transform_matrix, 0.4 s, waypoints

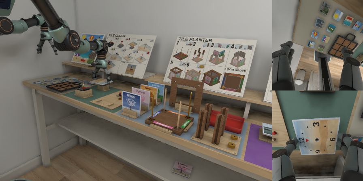R 573 -302 888, 1 0 -100, 29 96 1, 103, tips 0 -61 146, 12 58 147, -12 58 147. L 626 161 1044, 0 0 -100, 0 -100 0, 126, tips 0 75 145, 12 -74 147, -12 -74 147. Base. Camera -519 -833 1207, 92 24 -31, 26 -96 4
right matrix: -0.958 0.286 0.007 0.573 0.286 0.958 0.004 -0.302 -0.006 0.005 -1.000 0.888; gripper: 0.103; thumb: 0.000 -0.061 0.146; index: 0.012 0.058 0.147; middle: -0.012 0.058 0.147
left matrix: 1.000 0.000 -0.003 0.626 0.000 -1.000 0.001 0.161 -0.003 -0.001 -1.000 1.044; gripper: 0.126; thumb: 0.000 0.075 0.145; index: 0.012 -0.074 0.147; middle: -0.012 -0.074 0.147
base: 0.000 0.000 0.000

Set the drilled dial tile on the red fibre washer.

right matrix: -0.954 -0.298 0.001 0.499 -0.298 0.954 0.001 -0.277 -0.001 0.001 -1.000 0.932; gripper: 0.088; thumb: 0.000 -0.043 0.147; index: 0.012 0.043 0.148; middle: -0.012 0.044 0.148
left matrix: 1.000 0.001 -0.002 0.625 0.001 -1.000 0.001 0.161 -0.002 -0.001 -1.000 1.045
